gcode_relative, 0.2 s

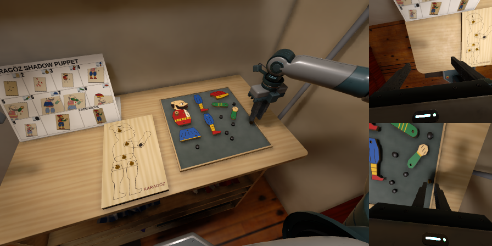R 536 -466 56, 0 0 -100, 0 -100 0, 24. L 529 409 296, 0 0 -100, 0 -100 0, 128. Base. Head -16 49. Camera 130 -22 602, 63 -18 -75, -28 -96 0

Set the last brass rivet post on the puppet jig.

T1 G91 G1 X0.3 Y1.4 Z-0.1
